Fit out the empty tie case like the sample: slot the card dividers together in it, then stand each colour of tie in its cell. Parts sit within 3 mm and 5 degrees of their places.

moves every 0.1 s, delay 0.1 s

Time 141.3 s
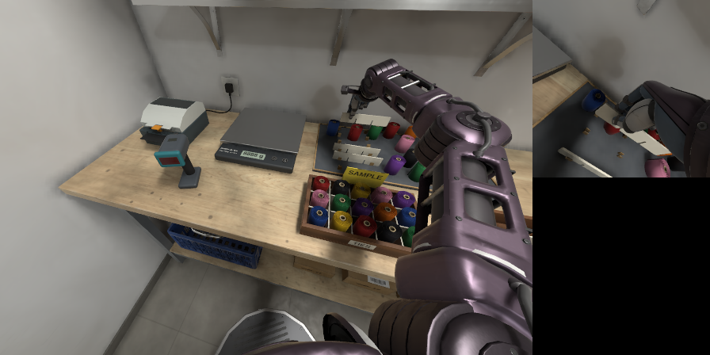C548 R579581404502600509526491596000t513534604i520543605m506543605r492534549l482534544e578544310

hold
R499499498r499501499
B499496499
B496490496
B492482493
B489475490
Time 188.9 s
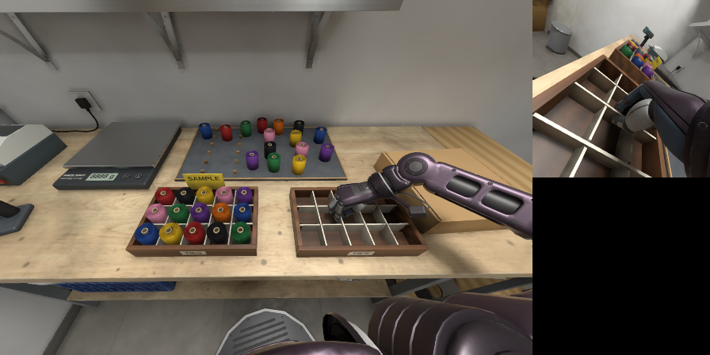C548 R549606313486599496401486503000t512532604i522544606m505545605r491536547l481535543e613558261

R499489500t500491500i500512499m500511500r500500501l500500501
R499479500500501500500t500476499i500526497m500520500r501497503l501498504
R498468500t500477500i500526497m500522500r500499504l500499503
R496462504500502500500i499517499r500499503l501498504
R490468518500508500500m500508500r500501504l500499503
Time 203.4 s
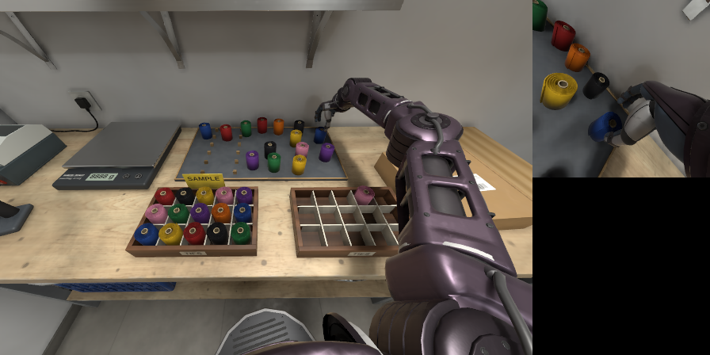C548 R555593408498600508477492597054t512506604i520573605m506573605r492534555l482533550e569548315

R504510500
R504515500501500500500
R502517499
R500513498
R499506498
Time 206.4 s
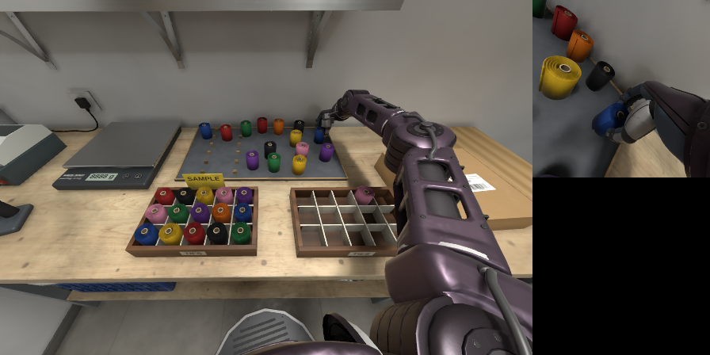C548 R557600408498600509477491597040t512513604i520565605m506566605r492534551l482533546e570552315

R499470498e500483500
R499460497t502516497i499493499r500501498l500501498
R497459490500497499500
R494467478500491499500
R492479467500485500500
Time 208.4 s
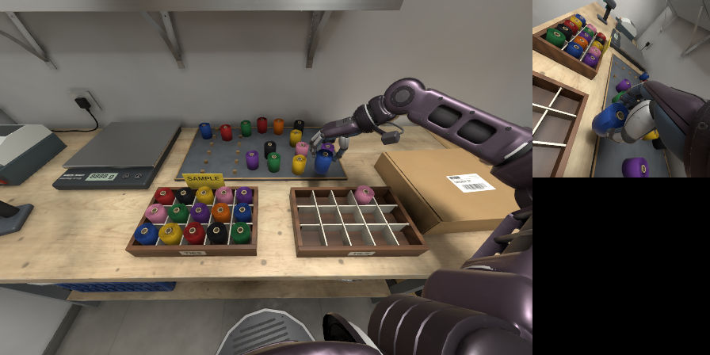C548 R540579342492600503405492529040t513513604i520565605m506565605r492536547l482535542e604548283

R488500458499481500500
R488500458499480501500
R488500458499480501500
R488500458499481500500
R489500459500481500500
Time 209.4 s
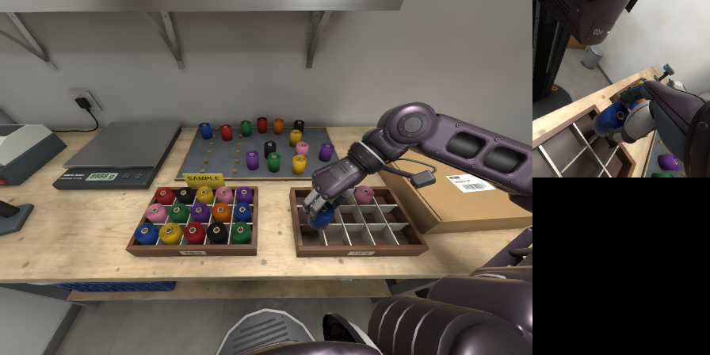C548 R529580300492600498407492464040t513513604i520565605m506565605r492536547l482535542e608550277

R498507498
R499505500
R499502500
hold
R499500500500499500500
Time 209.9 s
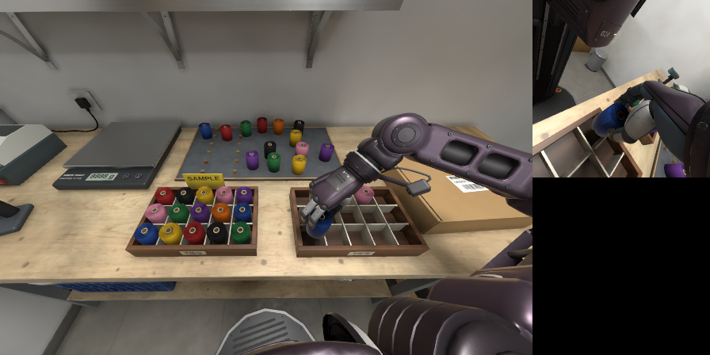C548 R529583298492600497408491461040t511513604i520565605m506566605r492536547l482535542e608550277

hold
R499500500500500500500
Rt502516497
hold
R499500500
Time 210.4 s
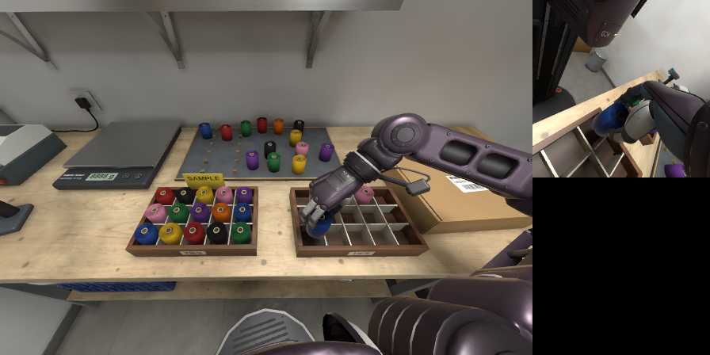C548 R529583298492600497408491461040t512513604i520565605m506566605r492536547l482535542e608551277

hold
hold
R498508500501500500500
R497516500502500501500
R498523500
R499526500
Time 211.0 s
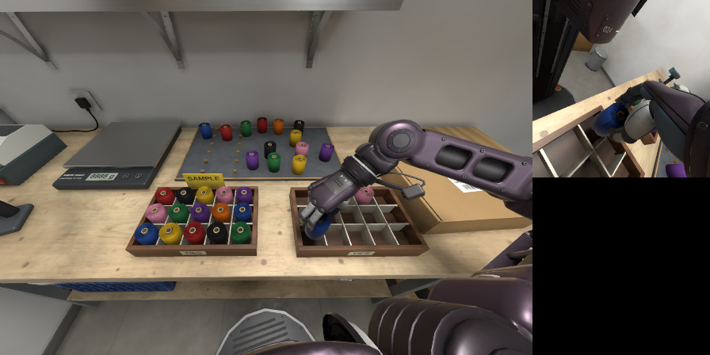C548 R529586298492600498408491461040t512513604i520565605m506566605r492536547l482535542e608551276

R499524499
R499520499
R499515499
R499509500t503516497m499492498
R499505500
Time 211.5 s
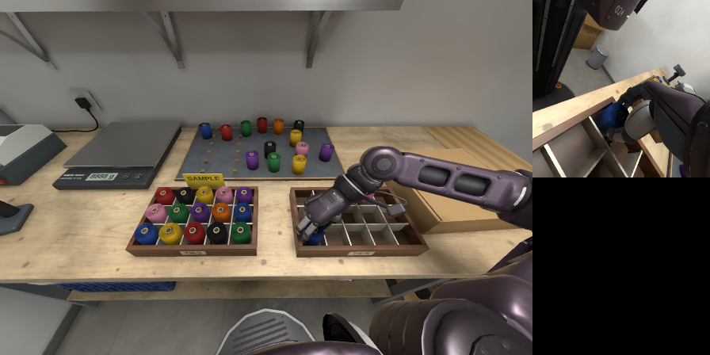C548 R528599298491600498408491461040t512513604i520565605m506566605r492536547l482535542e608553276

R499503500
R499502500
hold
hold
R499501499500499500500t500512498i499494499m500494499
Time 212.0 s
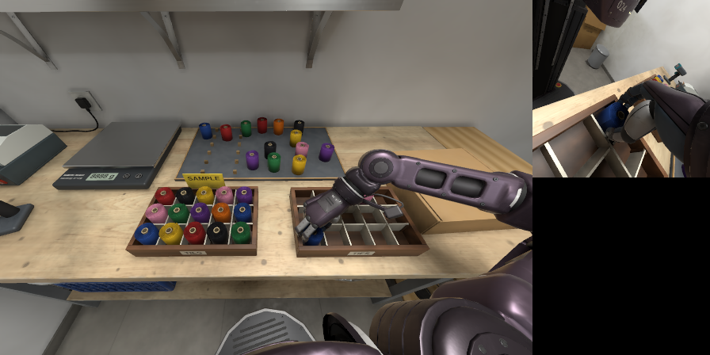C548 R528600299491600499408491461040t513513604i520566605m505566605r492536547l482535542e608553276

Rt500504500i500498500m500498500
R499500500t500499500i500501500m500501500
R499497500t500497500i500503500m500503500
R499490500t500495500i500505500m500505500
R499481501500501500500t500494500i500506500m500506500r500500503l500499503
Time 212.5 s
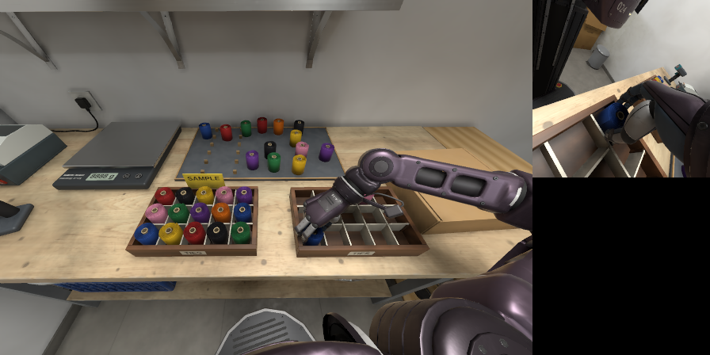C548 R528599298491600498409491460045t513510604i520568605m505568606r492536547l482535542e608553276

R499473510500505500500t500496500i500504500m500503500r500499503
R500472522500509499500i500501500r500498506l500498505
R499481534500513500500r500500504l500499502
R499492543500516500500m501500500r500500502l500500501
R500498547500517500500r500500503l501500503
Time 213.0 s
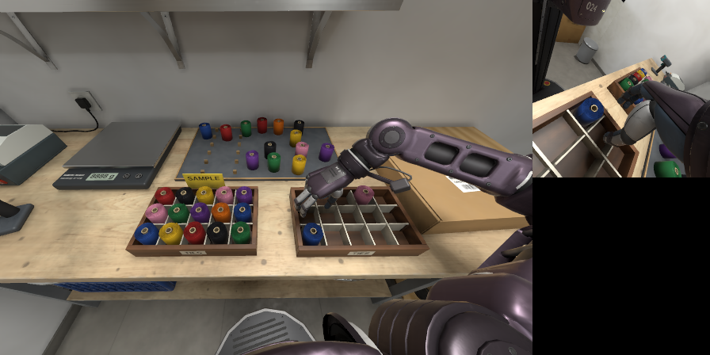C548 R528588310491600500404491475054t513506604i520572605m505572606r492534553l482533547e607551279

R500500548500518500500
R499500547500518500500
R499500548500518499500
R500500548501518499500e489495516
R500500548501519500500e488492516
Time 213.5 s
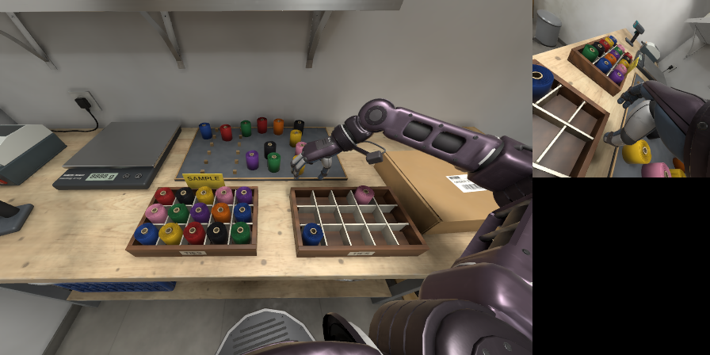C548 R529588336492600501401491508054t513506604i520572605m506572606r492534555l482533550e602550288

R500500547501519500500e486494518
R500500547500518500500
R500500548500518500500
R500501548501518500500
R499501547501518499500
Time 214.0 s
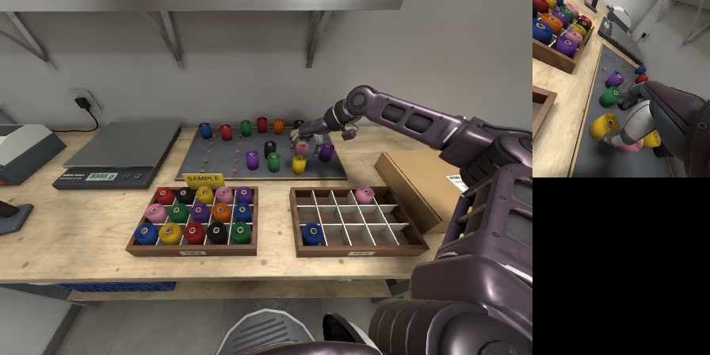C548 R530588362492600503409491541054t513506604i520572605m506572606r492534555l482533550e593548298

R499500547501519499500
R500500547501519500500
R500500547501518500500e470497522
R500500547500518499500e465495521
R500500544501517499500
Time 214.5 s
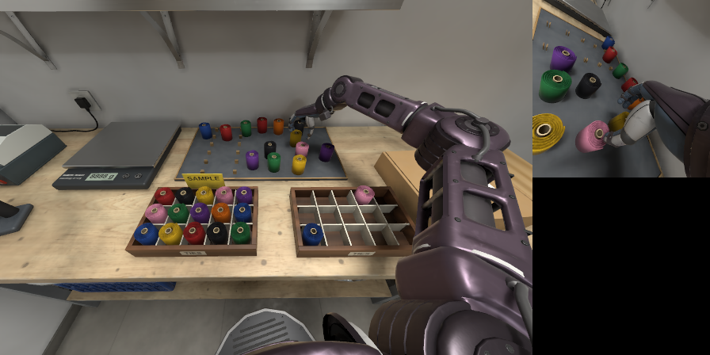C548 R530588388493600505428492569054t513506604i520572605m506572606r492534555l482533550e579546309

R499503534501513500500
R499506524501510500500
R500507512
R500507503
R500506499
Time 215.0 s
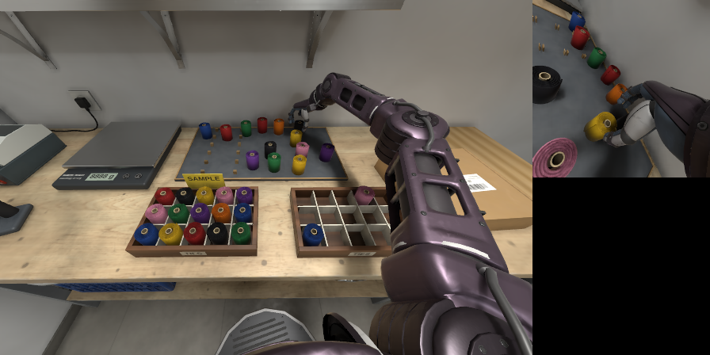C548 R530590402494600506442492581054t513506604i520572605m506572606r492534555l482533550e565548317

R499504498
hold
hold
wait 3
R500498498
hold
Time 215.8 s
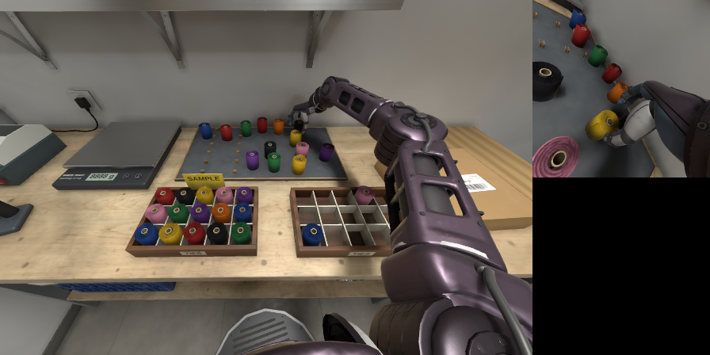C548 R530592402495600507441491581054t513506604i520572605m506572606r492534555l482533550e565549317

hold
hold
R499508499
R499516499
R500518499
R500516499
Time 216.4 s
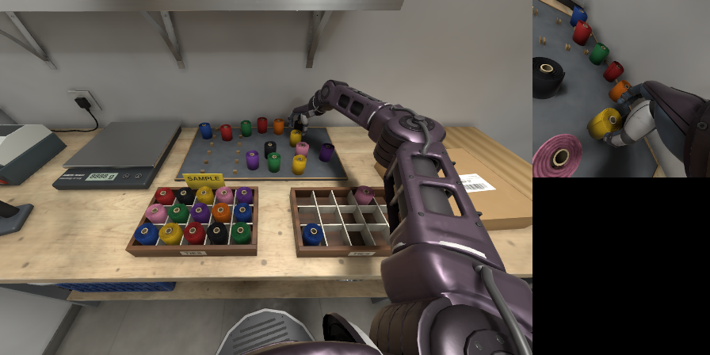C548 R530594402495600507441491581054t513506604i520572605m506572606r492534555l482533550e565551318

R499510499
hold
hold
hold
Rt500506500i500495500m500495500
hold
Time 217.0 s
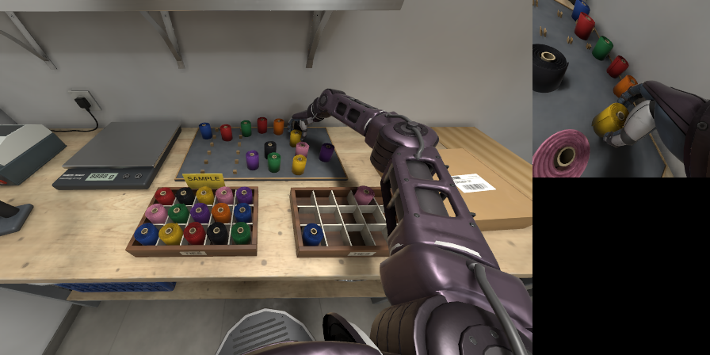C548 R530600402495600507441491581054t513506604i520572605m506572606r492534555l482533550e564553318

Ri500495500m500495500
Rt499504500i500495500m500495500
Rt499504500i500495500m500494500
Rt499500500i500499500m500499500
Rt501506500i500498500m500498499
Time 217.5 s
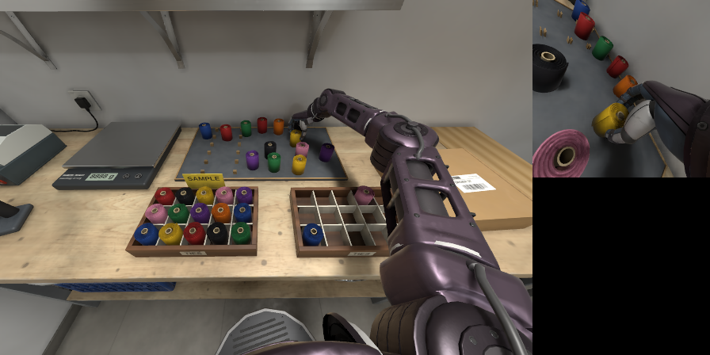C548 R530600402495600507441491581042t512511604i520565605m506565606r492534555l482533550e564553318

Rt501513498i499496499m500496498r500500497l500500498
Rt502517498i499493499m499493498
hold
Rt501516498i499491499m500491498r500500498l501500498
Rr500500498
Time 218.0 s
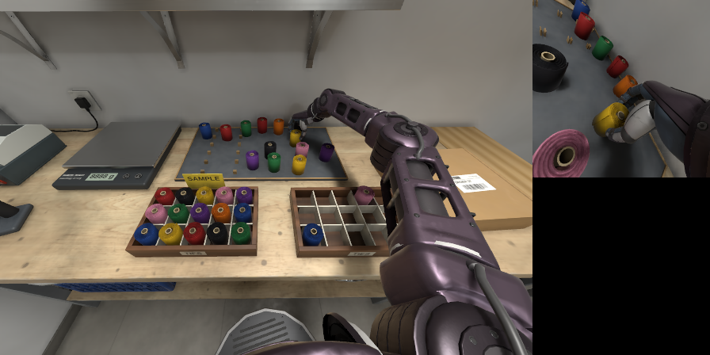C548 R530600402495600507441491581040t513513604i520566605m505565605r492534553l482533548e564553318

Rr500500498l500500498
hold
R500494498t501516497r499500498l500500498
R500484498
R499471499
R499462498r500501498l500501499e498478500
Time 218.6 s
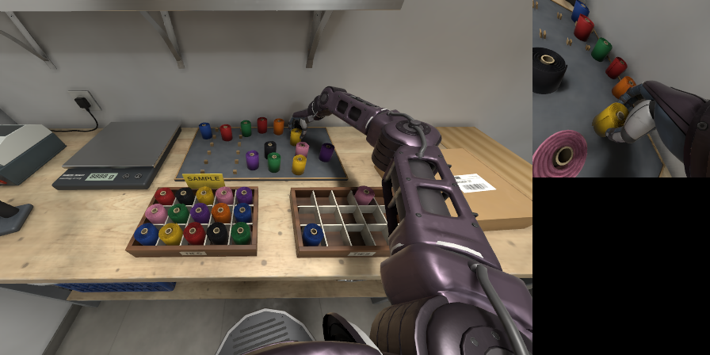C548 R531597402495600507441491581040t513512605i520565605m505565605r492534549l482533545e565552317

R501461491500500499500e508476495
R506466478500499499500
R512476466500498500500
R516488456500497500500r500501499l500501499
R517496450500497500500
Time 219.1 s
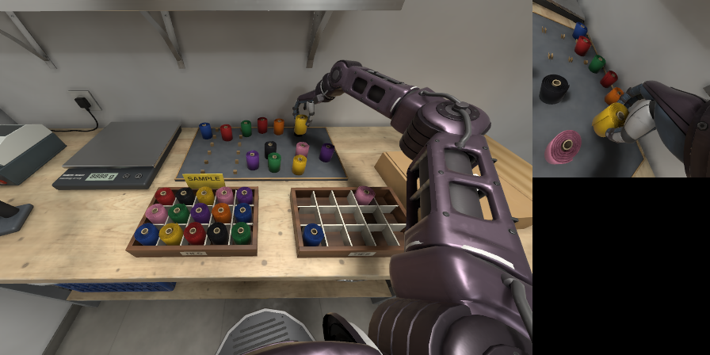C548 R533580394496600507440492580040t513512605i520565605m505565605r492535548l482534544e575542312

R516500449500497500500
R516500449499496501500e539503463
R516499449499496500500
R516500448499497500500
R516500449499497500500
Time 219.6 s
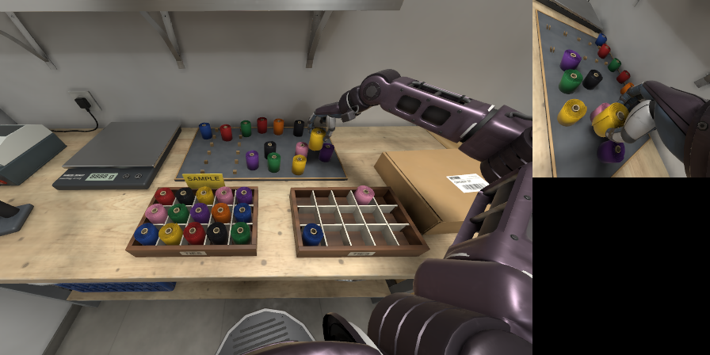C548 R542579368495600507436491576040t513512605i520565605m505565605r492536547l482535543e597543293

R517500449499496500500
R517500450500496500500
R516500450500496500500
R516500451499497500500
R514502458499497500500
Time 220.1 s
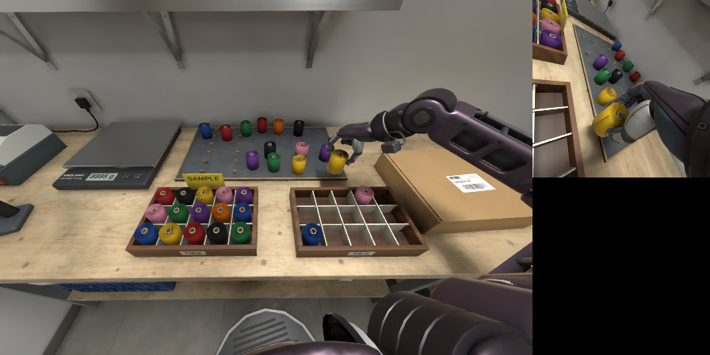C548 R552579341495600508431491572040t513512605i520565605m505565605r492536547l482535543e610552270

R510504468e506518470
R505506481499498500500e502514483
R502507492e501507491
R500507498
R499505500
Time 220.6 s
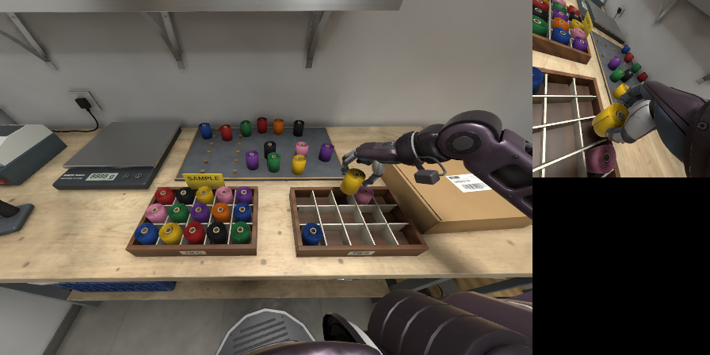C548 R556582327494600507429491570040t513512605i520565605m505565605r492536547l482535543e613560257

R499503500
hold
R499500500
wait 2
Rt500516497m500493499r500501500
hold
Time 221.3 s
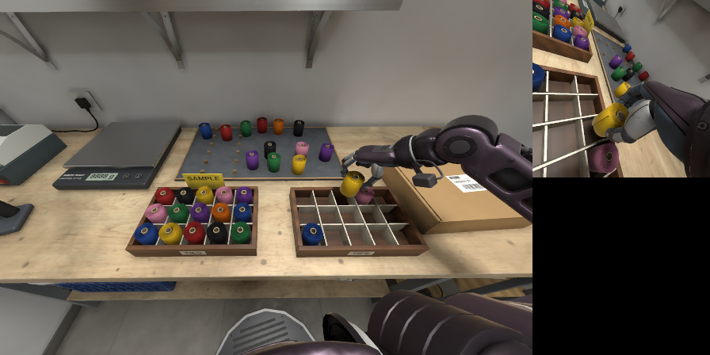C548 R557583326494600507429491570040t513512605i520565605m505565605r492536547l482535543e613560257

R498500501
hold
R499500501
hold
hold
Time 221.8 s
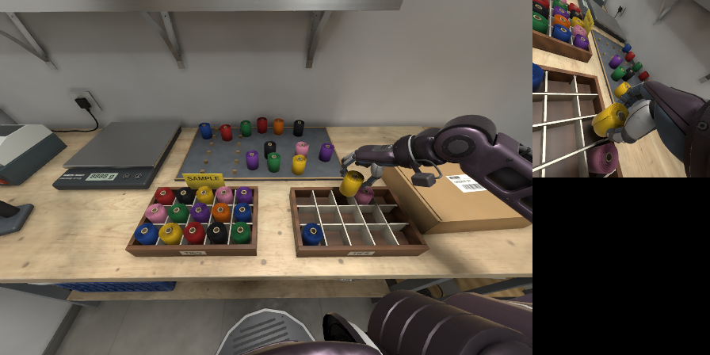C548 R557584327494600507429491570040t512512604i520565605m505565606r492536547l482535543e613560257

R499507499501500499500
R499516499501500498500
R498523500
R498526500501500499500
R499524500
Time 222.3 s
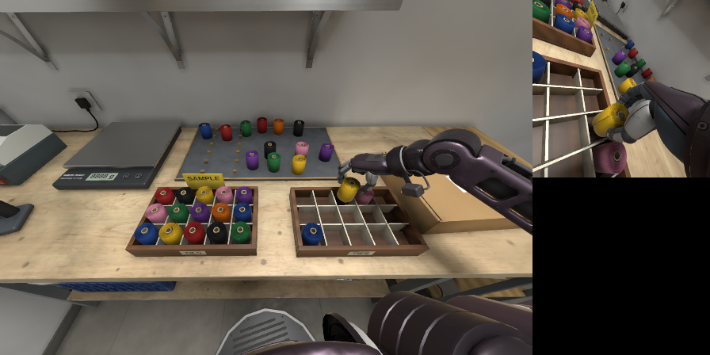C548 R556591327496600508429492569040t512512604i520565605m505565606r492536547l482535543e613560256

R499520499
R499514499
R499509500
R499506500
R499503500
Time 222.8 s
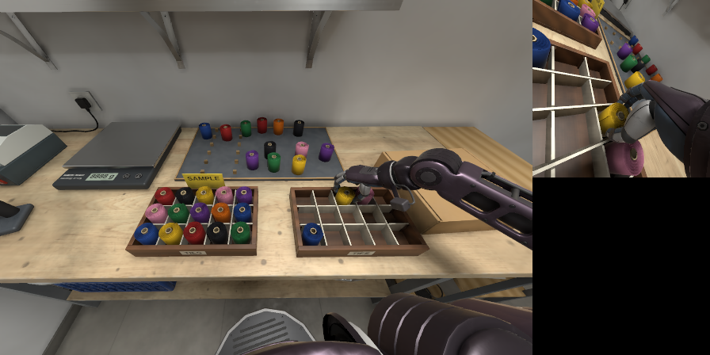C548 R557600327496600508429492569040t512512604i520565605m505565606r492536547l482535543e613561254

R499501500
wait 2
Rt501508499i499496499m500496499
Rt501500500i500499500m500499500
R499500500500499500500t500498500i500502500m500502500
R499497500t500496500i500504500m500504500
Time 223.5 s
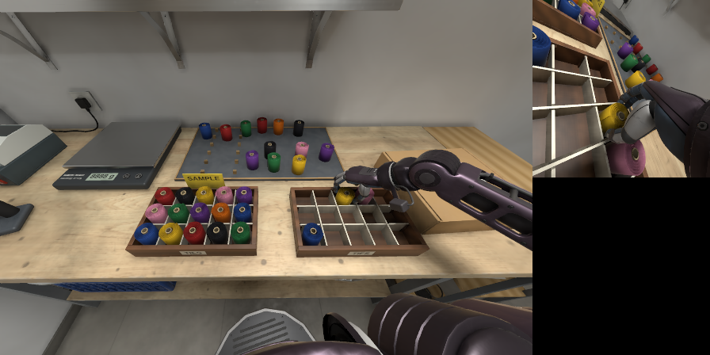C548 R557600327496600508428491569042t512511604i520566605m505566606r492536547l482535543e613561254

R499490500500500500500t500494500i500507500m500508500r500500501l500500501
R499482500500501500500t500496500m500506500r500500503l501498502e500503500
R499473500i500503500m500503500r500499503l500499503e500502502
R501466501500502500500r500498506l501498504e500499504
R511469506500506500500l500499505e499498504
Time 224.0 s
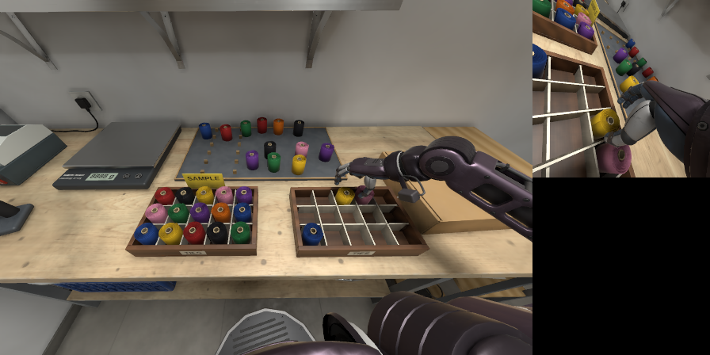C548 R557591327496600508429491570054t512506604i520573605m505573606r492536550l482534545e613561254

R522477511500511500500t501500500r500500503e500501500
R529488515499514500500r500500502
R533496517499516500500
R534499518500516500500
R534500517500516500500r500499501
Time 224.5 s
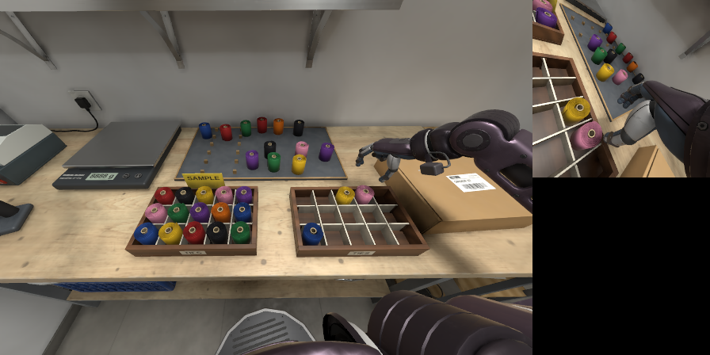C548 R571582334497600508447492584054t513506604i520573605m505573606r492534555l482533550e613561255

R534500516500516500500
R531500515500515499500
R524500512500512499500
R515500508501508499500
R507499504501504500500
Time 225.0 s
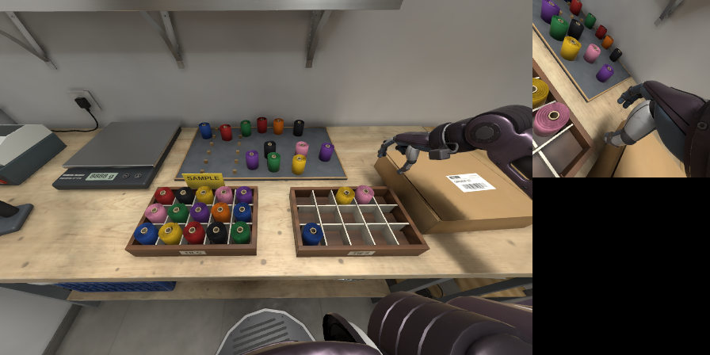C548 R587583342499600508470492595054t513506604i520573605m505573606r492533556l482533550e613559255

hold
hold
hold
B500500503
B500502511
B501504522
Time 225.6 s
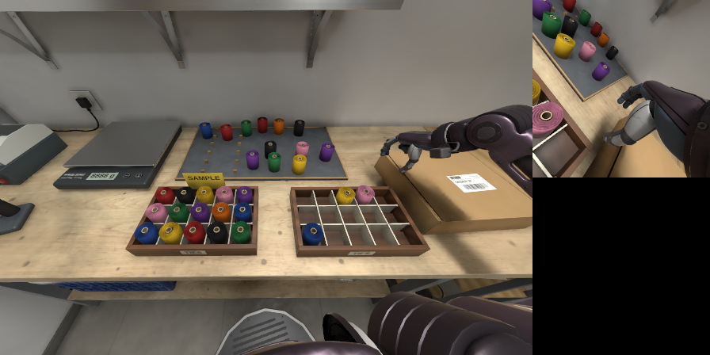C548 R589583342499600509472491596054t513506604i520573605m505573606r492533556l482533550e613559254

B502507533
B503509544
R498500501 B503510554
B503511561
B503513568
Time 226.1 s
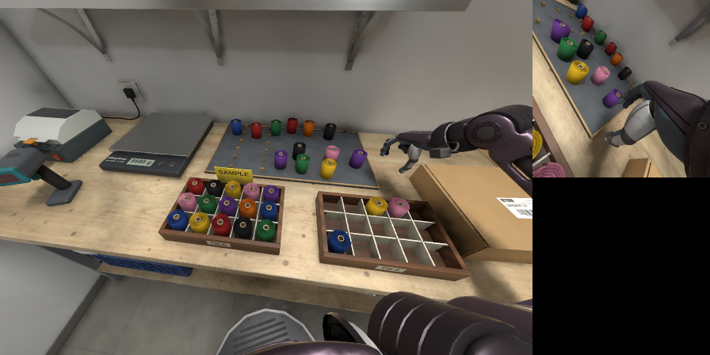C548 R589583342499600509472491596054t513506604i520573605m505573606r492533556l482533550e615559252

B504514572
B504515576
B504515577
B503515577
B503515576
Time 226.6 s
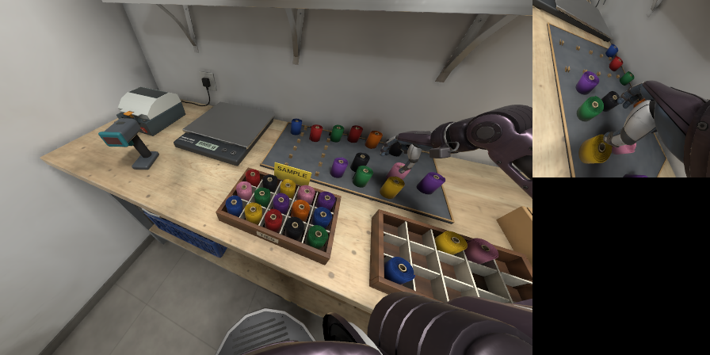C548 R589583342499600509472491596054t513506604i520573605m505573606r492533556l482533550e615559251

B504514572
B504513566
B503511559
B502510551
B502508541
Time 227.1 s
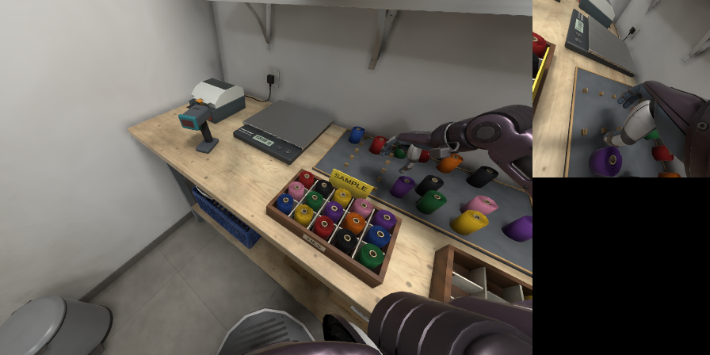C548 R589583342499600509472491596054t513506604i520573605m505573606r492533556l482533550e615559252

B502506530
B501503519
hold
hold
hold
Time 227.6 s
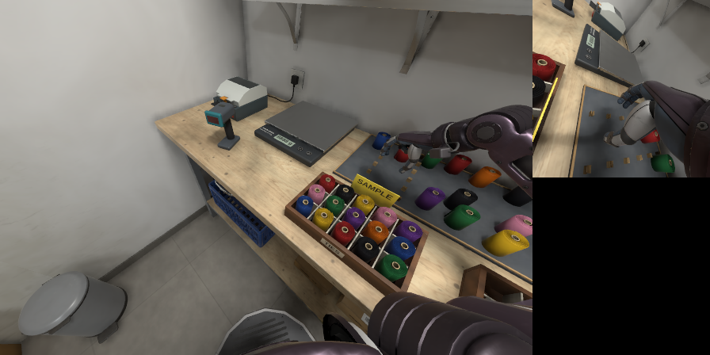C548 R589583342499600509472491596054t513506604i520573605m505573606r492533556l482533550e613559255

hold
hold
R506500504500504500500
R516501508500508500500
R526502513500512500500
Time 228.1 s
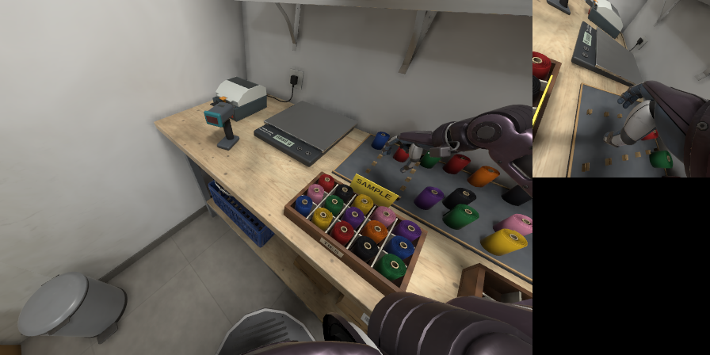C548 R591583343499600509476491597054t513506604i520573605m505573606r492533556l482533550e613559255

R533503517500516500500
R537503519500518500500
R537502519500519500500
R537502519500519500500
R538503520500519499500
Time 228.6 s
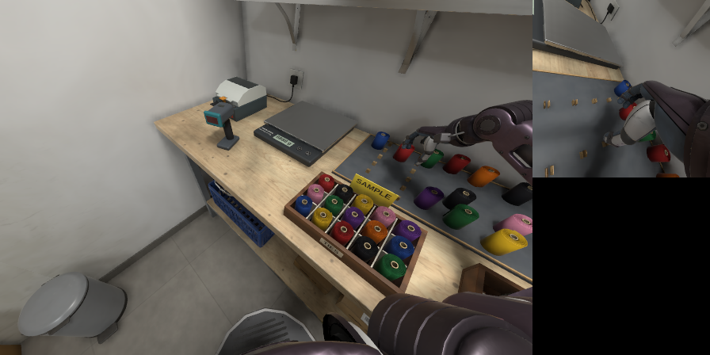C548 R608584352501600508503492600054t513506604i520573605m505573606r492533556l482533550e613557260

R538503520500519499500
R538503520501519500500
R538503519501519500500
R538502519500519499500
R537503519500519499500
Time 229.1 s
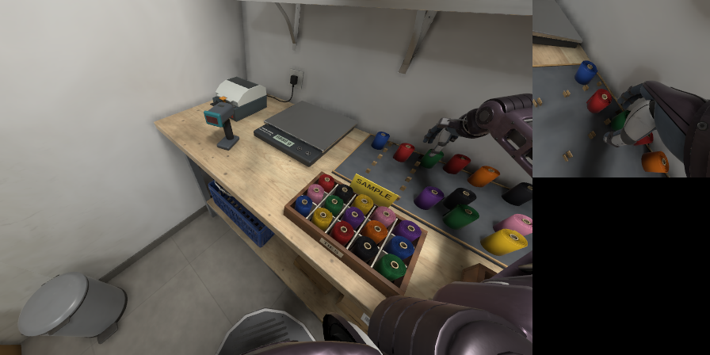C548 R631586363503600508541492591054t513506604i520573605m505573606r492533556l482533550e610553271

R535504518500517499500
R528505514500514499500
R520506511501510499500e481495530
R510507505501506499500
R502505501
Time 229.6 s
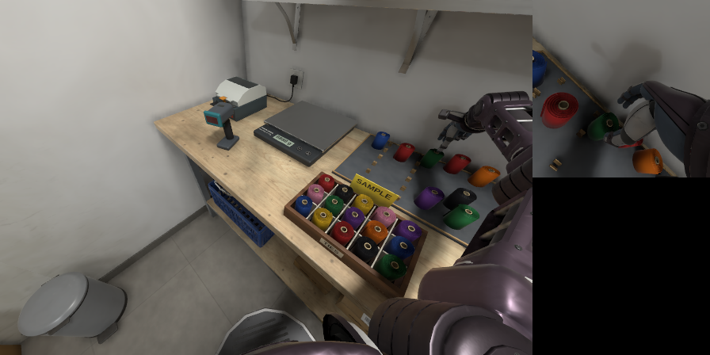C548 R647589371505600506562492578054t513506604i520573605m505573606r492533556l482533550e601549288

R499505499
R499503499
R498501499
hold
hold
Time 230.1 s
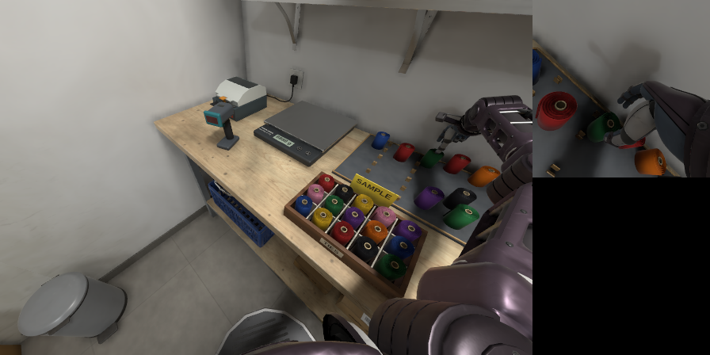C548 R647591371506600507563491577054t513506604i520573605m505573606r492533556l482533550e600550290

hold
hold
R498499498
hold
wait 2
R500507497
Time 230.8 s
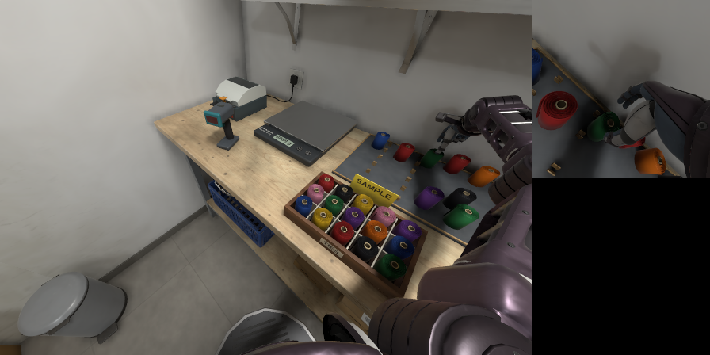C548 R647591371506600507563491577054t513506604i520573605m505573606r492533556l482533550e600550289

R501516496
R501519496
R499517498
R499510499
hold
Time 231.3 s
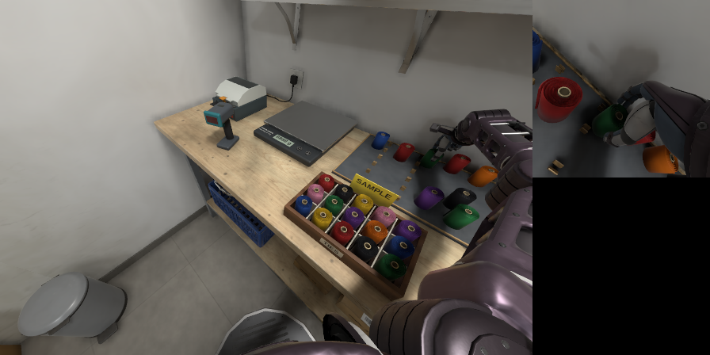C548 R648600370506600506563492577054t513506604i520573605m505573606r492533556l482533550e601552289

R498499498
hold
hold
Rt500506500i500495500m500495499
hold
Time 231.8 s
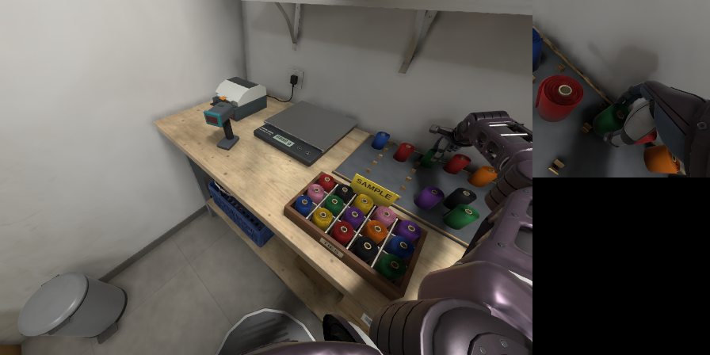C548 R648600370506600507563491577054t513506604i520573605m505573606r492533556l482533550e601553289

Ri500495500m500495500
Rt500504500i500495500m500495500
Rt500504500i500495500m500495500
Rt500499500i499500500m500498500
Rt500506500i500498500r500500499
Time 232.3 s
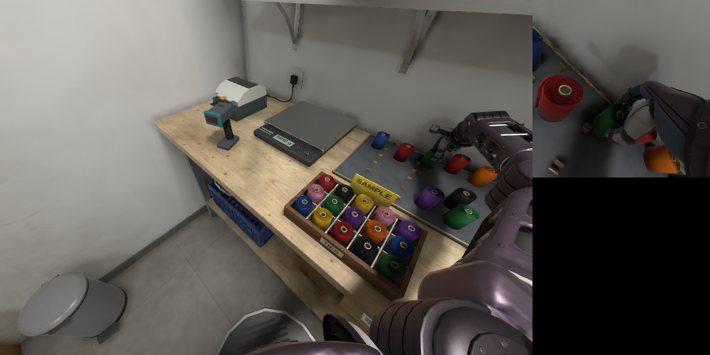C548 R648600370506600507563491577042t513511605i520566606m505566605r492533556l482533550e601553289

Rt501512499i500495499m500496499r500500498l501501498
Rt501517497i500493499m500494498r500500497
Ri499493499m500493498l501500498
Rt501516497i499491499m500492498r500500498l500500498
Rr500500498l500500498
R498497499r500500498l500500498
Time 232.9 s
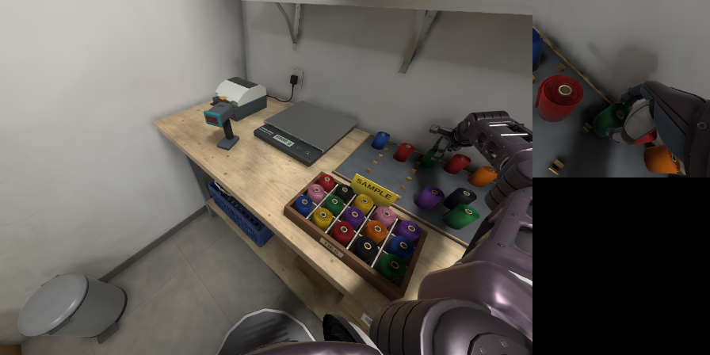C548 R648600370505600507563491577040t513513604i520566605m505566605r492533552l482533547e601553289

R498488499
R498477499r500500498l500500498
R499466498
R498459498
R493457498500498500500r500501498l500501499
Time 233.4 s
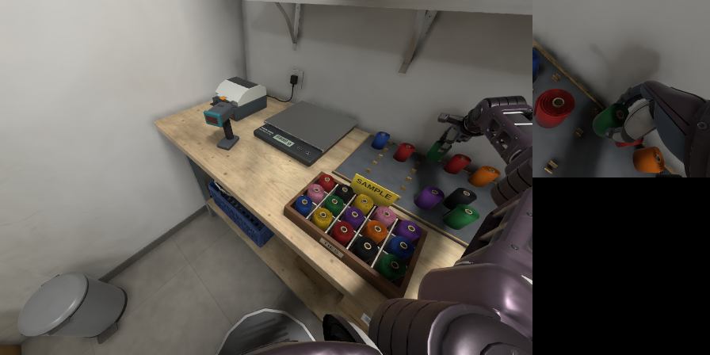C548 R648589370505600507563491577040t513513604i520566605m505565605r492533549l482533544e601550288

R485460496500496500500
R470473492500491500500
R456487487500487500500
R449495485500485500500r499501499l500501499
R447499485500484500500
